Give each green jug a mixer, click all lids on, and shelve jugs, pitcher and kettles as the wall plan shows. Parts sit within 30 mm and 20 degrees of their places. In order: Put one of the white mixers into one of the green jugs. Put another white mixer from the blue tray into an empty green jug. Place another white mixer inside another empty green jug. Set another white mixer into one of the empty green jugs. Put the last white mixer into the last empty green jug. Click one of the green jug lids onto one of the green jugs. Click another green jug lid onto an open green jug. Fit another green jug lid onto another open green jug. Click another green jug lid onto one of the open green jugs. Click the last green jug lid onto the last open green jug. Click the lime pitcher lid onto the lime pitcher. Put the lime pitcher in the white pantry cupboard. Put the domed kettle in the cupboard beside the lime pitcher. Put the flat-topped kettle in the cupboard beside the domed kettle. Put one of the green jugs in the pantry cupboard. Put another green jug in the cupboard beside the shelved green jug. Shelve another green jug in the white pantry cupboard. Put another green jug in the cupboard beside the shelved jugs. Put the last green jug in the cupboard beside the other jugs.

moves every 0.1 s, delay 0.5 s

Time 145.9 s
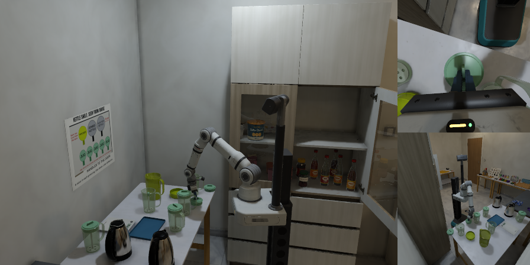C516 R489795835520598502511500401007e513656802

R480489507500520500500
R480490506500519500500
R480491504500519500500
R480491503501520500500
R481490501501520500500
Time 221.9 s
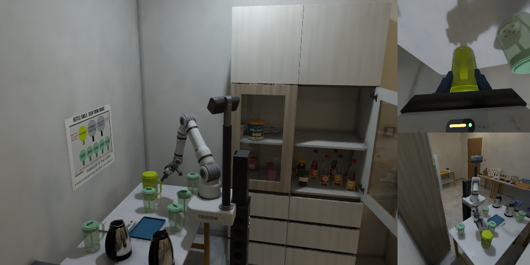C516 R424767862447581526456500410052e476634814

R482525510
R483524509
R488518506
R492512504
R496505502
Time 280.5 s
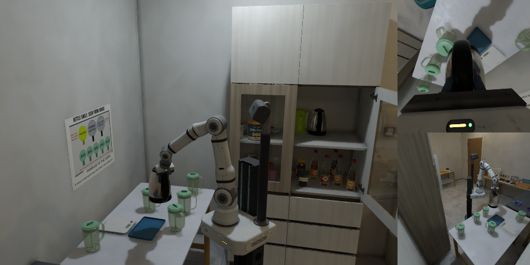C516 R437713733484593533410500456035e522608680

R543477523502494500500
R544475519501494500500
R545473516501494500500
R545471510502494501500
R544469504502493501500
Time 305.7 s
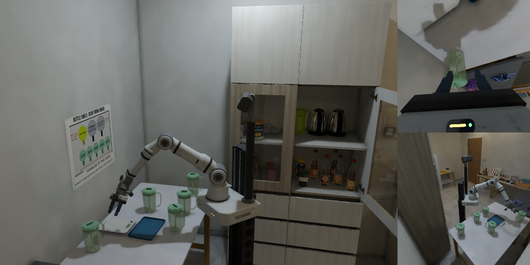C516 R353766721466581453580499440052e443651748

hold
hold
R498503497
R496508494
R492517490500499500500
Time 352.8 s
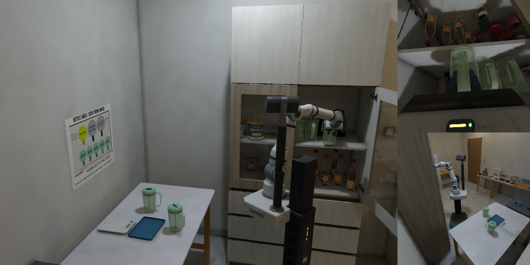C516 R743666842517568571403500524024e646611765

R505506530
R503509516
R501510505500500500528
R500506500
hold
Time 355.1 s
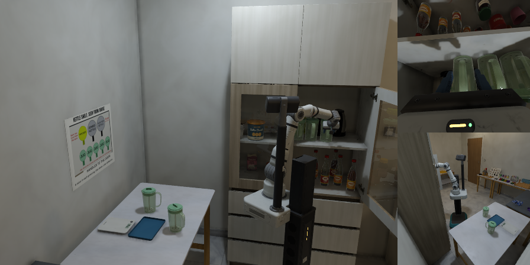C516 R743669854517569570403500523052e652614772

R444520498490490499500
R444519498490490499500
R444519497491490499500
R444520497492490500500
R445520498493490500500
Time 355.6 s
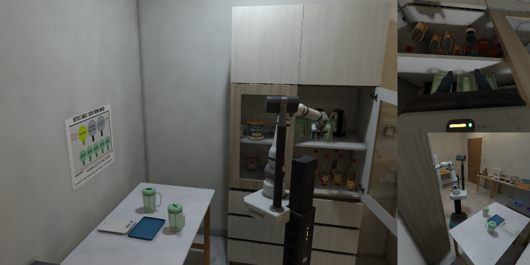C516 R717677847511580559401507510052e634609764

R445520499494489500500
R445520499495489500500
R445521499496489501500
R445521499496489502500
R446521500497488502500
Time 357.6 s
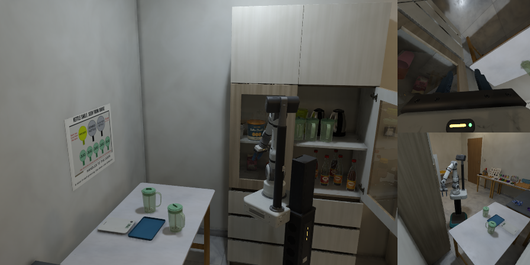C516 R601719845469590530423494437052e621608754

R444516495500490504500
R444516495499491504500
R444516495500491503500
R444517494500491502500
R445517494501492502500
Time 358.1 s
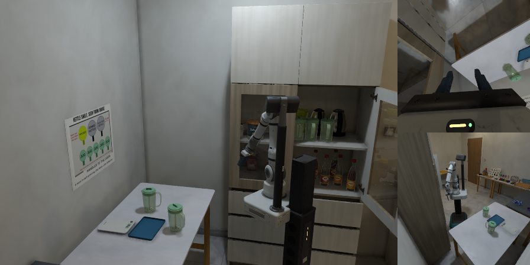C516 R571728842459588522436489424052e618608766

R445518494501492503500
R445518493501492503500
R445519493501493502500
R444519493501493502500
R445519492501493502500
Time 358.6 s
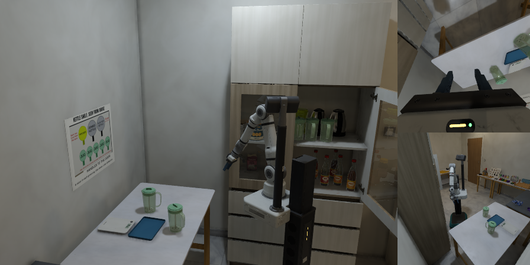C516 R542737838452587514450486415052e605612781

R445519492502493503500
R445519492502493503500
R444519492502493504500
R444519493503493504500
R444519493503493504500
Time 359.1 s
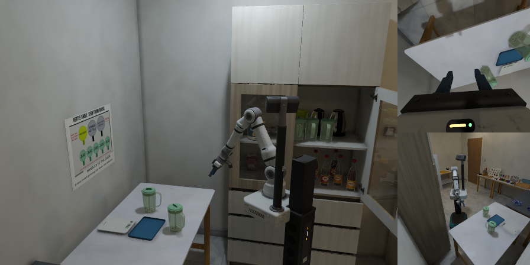C516 R514747834448585508462486409052e586620790

R444519493503494505500
R444519493503494505500
R444519494504494505500
R444518494504494506500
R444518493504494507500
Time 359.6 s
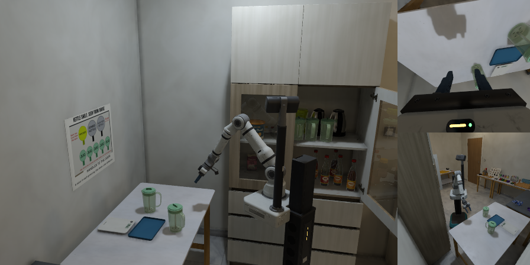C516 R486758829444582505475488404052e567632794

R443518493504494507500
R444519494504495507500
R447518494504495507500
R453516494504495507500
R465511496504497505500
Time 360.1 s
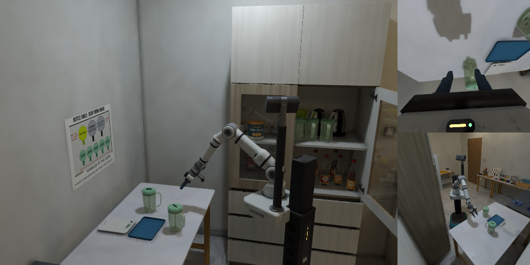C516 R458768824437577503487492401052e550648794

R477507498503499504500
R489502500
hold
hold
R500500502
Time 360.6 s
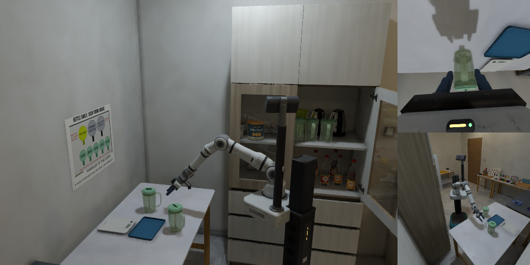C516 R434776820429571501496498400052e536668792

R499501501
R496503501
R492506501500499500500
R486512502
R480518503
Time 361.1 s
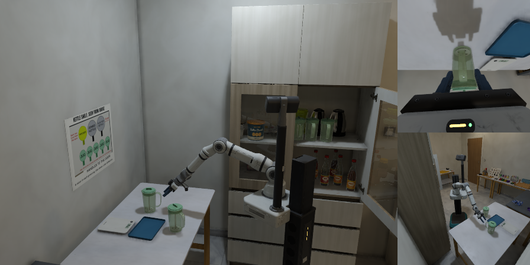C516 R428778819427568502497500400052e534673791

R477520503
R478519502
R483514502
R489509501
R494504501
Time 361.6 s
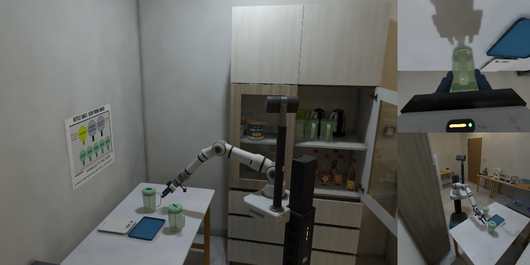C516 R424782820427568501498500400052e532678792

R498501500
hold
R500499500500500500460
R500499500500500500460
R500500500500500500460
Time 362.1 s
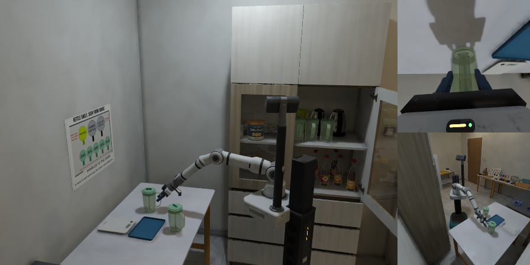C516 R415789821427568501498500400052e528693792

R500500500500500500460
R500500500500500500460
hold
hold
hold
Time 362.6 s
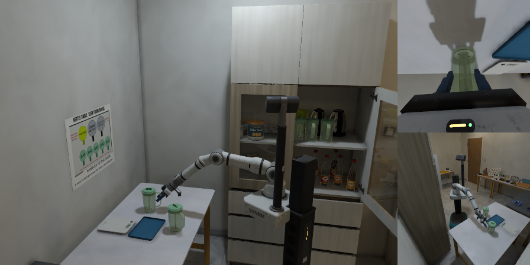C516 R415790821427568501498500400046e528694792

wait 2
R500494499
R501486500
R503472502
R509462505
R520460511500501500500
R531464517
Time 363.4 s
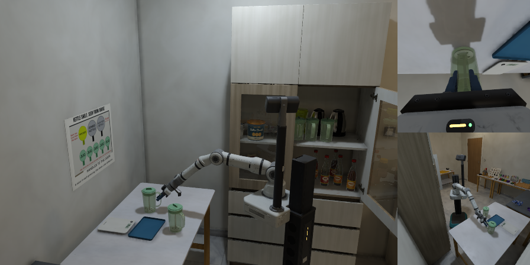C516 R415790821427568501498500400024e528694792

R540471521500502500500
R543476522500502500500
R543480521500503500500
R538483518500503501500
R528488512
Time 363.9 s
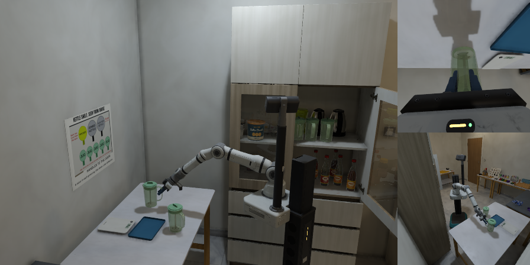C516 R419776823427569502498500400024e532681792

R518493508500501500500
hold
R503499501
hold
hold
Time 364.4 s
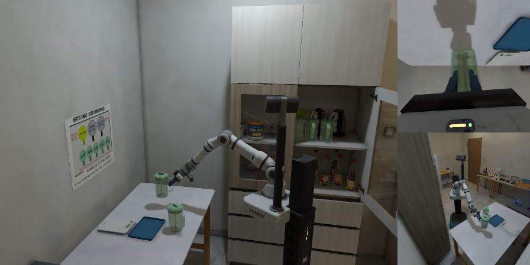C516 R437765833427569505494500400024e543660797

hold
hold
R505497503500501501500
R512494506500502501500
R525489510500503501500
R536486513500503500500
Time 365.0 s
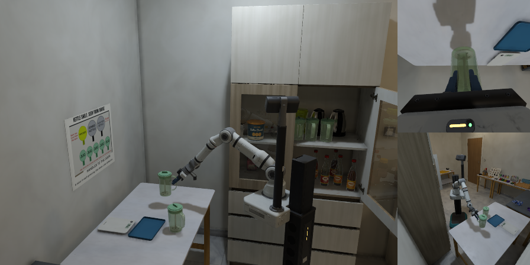C516 R444762835427569506493500400024e546657798

R545484516500504500500
R550483518500506500500
R552483518500507500500
R552483516500507500500
R553485516499507500500
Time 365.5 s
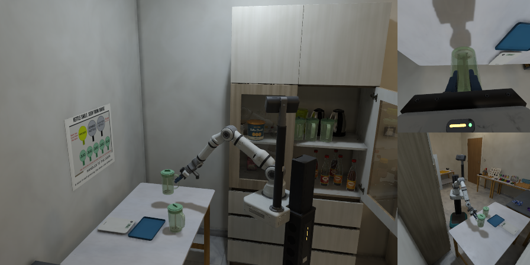C516 R451760838427568508489500401024e548654799

R553485516500508500500
R553486516500508500500
R553486514500509500500
R554486514500509500500
R554486514500510500500
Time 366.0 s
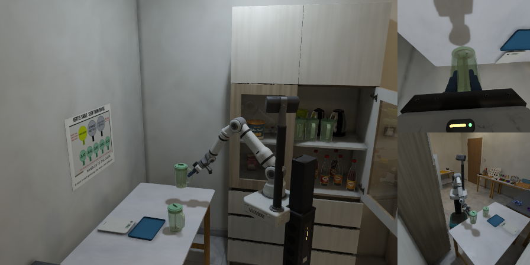C516 R477751847428568516479500402024e563639801

R554487514500510500500
R553488514500511500500
R550489513500510500500
R545489511500509500500
R533492508500507500500
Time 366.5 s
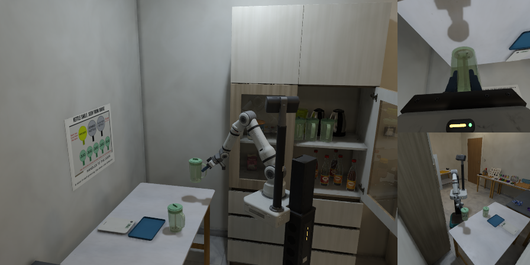C516 R502745854431568525465500406024e579628800

R521495505501505500500
R509498502
R503499501
hold
hold
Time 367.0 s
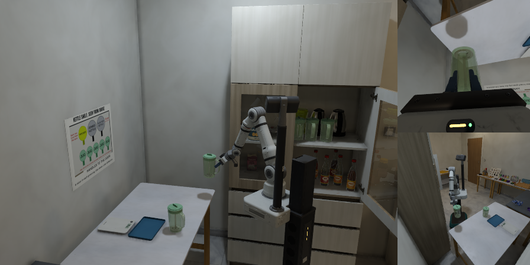C516 R529739861437568537450500414024e594620796

hold
B496500498
B488500496
B479500492
B471500486
B464501481
B457501476
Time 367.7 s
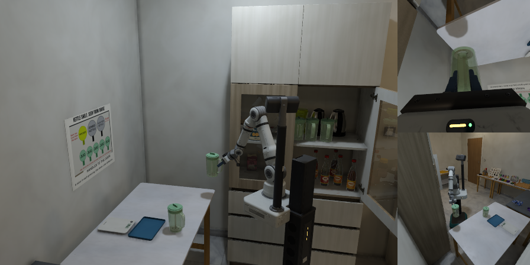C516 R534738862439568540446500416024e597619795

R502499500 B451501473
B446501471
B443501468
B441501466
B440501464
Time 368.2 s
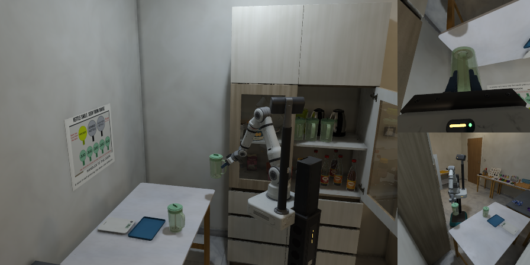C516 R541738856439568540445500416024e605619786

B441502463
B444502463
B449502464
B454502467
B460502470
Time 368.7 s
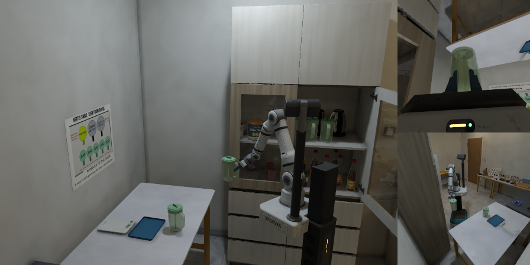C516 R567738838442568544440500420024e624619766

B467502475
B475502479
R499500501 B484502484
R498500500 B492503489
hold
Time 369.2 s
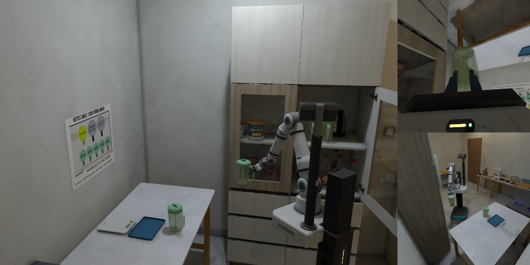C516 R592737821445568549434500425024e644619745

hold
hold
hold
R506496500500503500500 B500500500
R514492500500506500500
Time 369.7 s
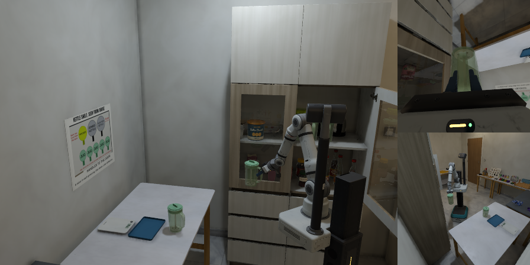C516 R604737814448568551430500428024e652619736

R526485500501511501500
R537480500501515501500
R544477500500519500500
R547475500500520500500
R549474500500520500500
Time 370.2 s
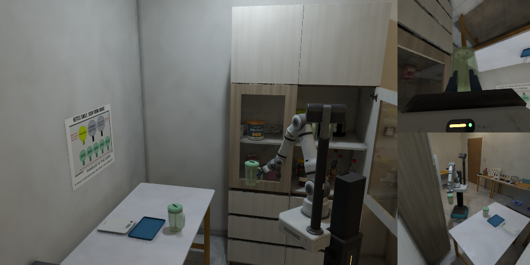C516 R605737814449568552429500429024e653618736

R551473500500520500500
R553472500501520499500
R555471500501520499500
R555471500500519500500
R556471500500517500500
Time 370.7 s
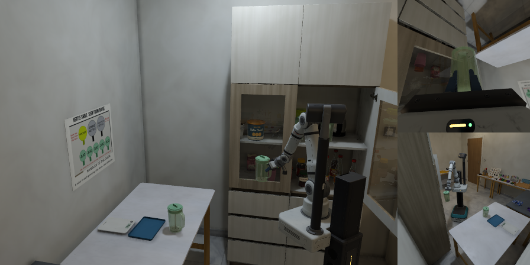C516 R623727814464568564413500451024e660612723

R556471499501515499500
R556472498501514499500
R557472498500513500500
R557472498500512500500
R557473498500510500500
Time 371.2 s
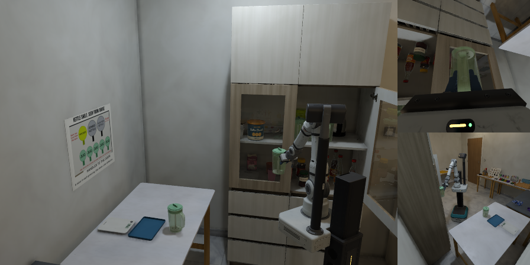C516 R650713814488568572401500483024e667608705

R557473497501508500500
R557474497501507500500
R557475497500507500500
R557476496500506499500
R556477496500505499500
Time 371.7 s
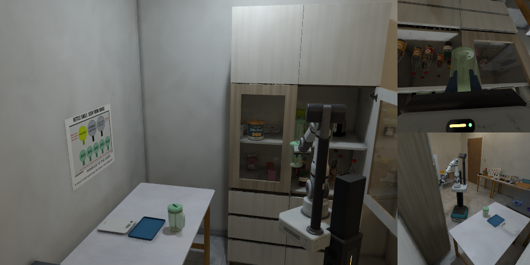C516 R678699812506569573400500508024e668608692

R556477495501504499500
R556477495500503500500
R555478495500502500500
R555479495
R555480494
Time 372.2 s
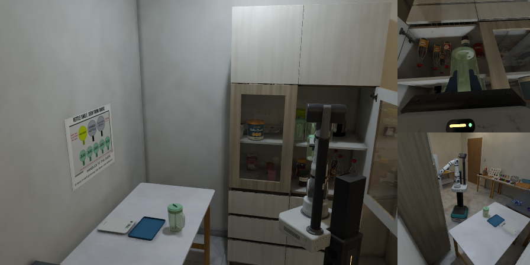C516 R707686810514569571402500520024e667608689

R554480493
R551482494
R546484494
R534488496
R522492497
